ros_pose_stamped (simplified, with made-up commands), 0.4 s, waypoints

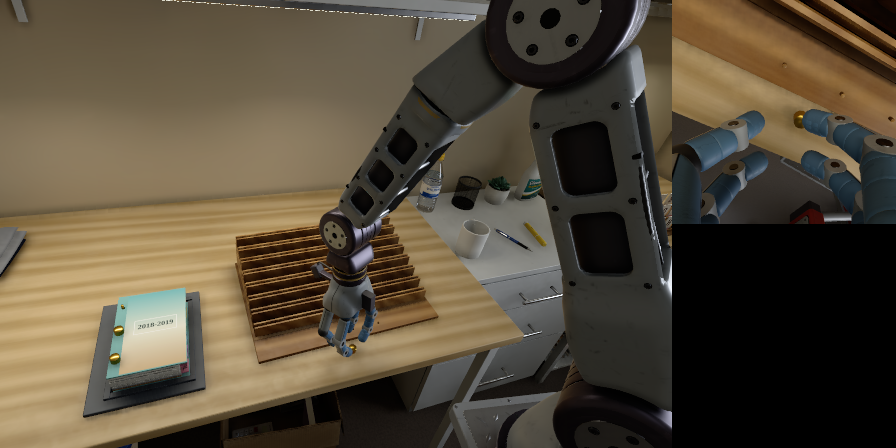R 535 -283 854, -8 11 -99, -78 -63 -1, 28, tips 19 -22 147, 18 22 147, -18 22 146, -18 -22 147. Base. Camera 693 164 1458, -19 -79 -58, -98 16 10
pose: {position: {x: 0.5355, y: -0.2832, z: 0.8535}, orientation: {x: -0.901, y: 0.428, z: 0.060, w: 0.033}}
gripper: {position: 0.0282}
thumb: {thumb_x: 0.0186, thumb_y: -0.0220, thumb_z: 0.1466}
index: {index_x: 0.0184, index_y: 0.0222, index_z: 0.1469}
middle: {middle_x: -0.0184, middle_y: 0.0216, middle_z: 0.1464}
ring: {ring_x: -0.0184, ring_y: -0.0218, ring_z: 0.1466}
base: {forward: 0.0000, left: 0.0000, turn_left: 0.000}

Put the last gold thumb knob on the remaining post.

pose: {position: {x: 0.5066, y: -0.2778, z: 0.8455}, orientation: {x: -0.902, y: 0.426, z: 0.059, w: 0.030}}
gripper: {position: 0.0284}
thumb: {thumb_x: 0.0189, thumb_y: -0.0219, thumb_z: 0.1467}
index: {index_x: 0.0184, index_y: 0.0227, index_z: 0.1470}
middle: {middle_x: -0.0184, middle_y: 0.0217, middle_z: 0.1463}
ring: {ring_x: -0.0184, ring_y: -0.0219, ring_z: 0.1466}
